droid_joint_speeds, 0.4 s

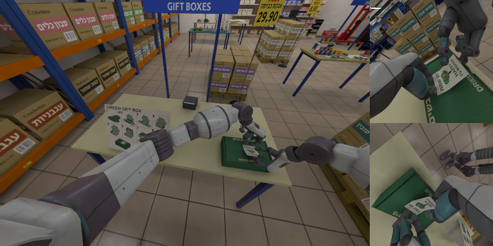R joints 98 80 -109 121 85 -40 -155, 566 -321 917, 75 43 -50, -60 13 -79, 11, tips 22 38 153, 23 85 155, 9 55 92. L joints 72 -2 -66 68 69 -65 -35, 661 -319 880, 1 -1 -100, 2 100 -1, 5, tips 22 -41 152, 24 -78 154, 9 -54 89. Torso joints 523. Base. Head 8 45. Camera 162 12 1500, 70 10 -71, 14 -99 0

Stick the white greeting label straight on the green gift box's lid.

[-0.01, 0.17, 0.04, 0.21, -0.09, -0.06, 0.07, 0.93, 0.000, 0.000, 0.000, 0.001, -0.011, 0.000, 0.000, 0.000, 0.000, 0.00, 0.00, 0.00, -0.01, 0.00, 0.00, 0.00, 0.89, -0.003, 0.005, 0.001, -0.002, -0.007, 0.001, 0.000, 0.000, 0.009, 0.000, 0.000, 0.000, 0.000, 0.00, 0.00]
